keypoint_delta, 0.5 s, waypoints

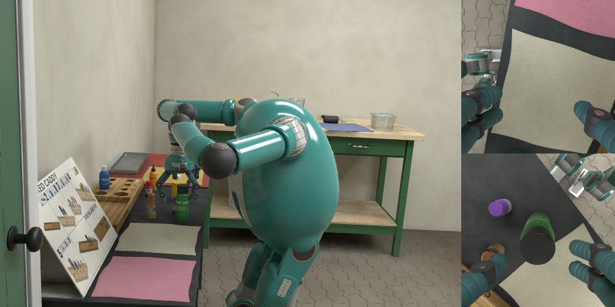R -145 498 1793, -1 100 1, 80 1 -60, 60, tips 0 -39 146, 12 38 147, -12 38 147. L -141 501 1555, -1 100 0, -98 -1 -21, 69, tips 0 44 145, 12 -42 146, -12 -42 146. Base. Camera 1461, 1 22 98, 100 -5 0

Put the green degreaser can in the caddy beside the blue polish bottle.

R498517500509501494492500506t500505500i500495500m500495500 L500500500496500499505500501t500501501i500500500m500500500
